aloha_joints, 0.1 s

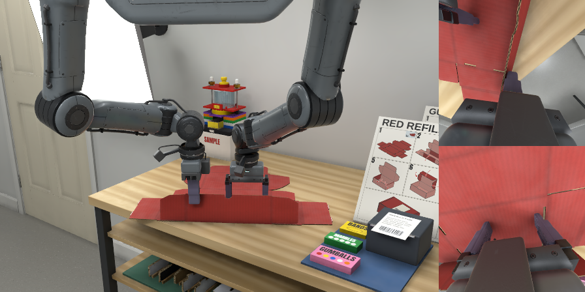R joints 8 -4 -27 61 0 -69 28, 406 -58 15, 1 0 -100, 0 -100 0, 94. L joints 0 14 -36 89 -50 -74 -3, 303 82 69, 1 -1 -100, -100 -3 -1, 0. Torso joints 685. Base. Camera -851 -106 588, 95 10 -30, 9 -100 -2
[0.004, 0.247, -0.629, 1.547, -0.870, -1.300, -0.045, 0.00, 0.132, -0.066, -0.478, 1.071, 0.000, -1.212, 0.484, 1.00, 0.685, 0.000, 0.000, 0.000]

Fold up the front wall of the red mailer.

[-0.132, 0.306, -0.614, 1.663, -0.718, -1.307, 0.117, 0.00, 0.128, -0.066, -0.477, 1.040, -0.003, -1.181, 0.482, 1.00, 0.684, 0.000, 0.000, 0.000]
